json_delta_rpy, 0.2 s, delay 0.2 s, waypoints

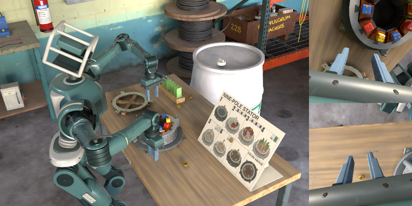R 361 -301 134, 1 0 -100, -49 87 0, 30. L 408 135 182, -1 -2 -100, -82 -57 2, 50. Base. Camera 279 -1450 1130, 7 85 -53, 99 -12 -5

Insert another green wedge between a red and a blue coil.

{"right": {"position": {"x": -0.8, "y": 0.3, "z": 0.8}, "rotation": {"roll": -0.1, "pitch": 0.0, "yaw": 0.0}}, "left": {"position": {"x": 50.0, "y": 165.2, "z": 0.0}, "rotation": {"roll": 0.2, "pitch": -0.4, "yaw": -2.2}}}
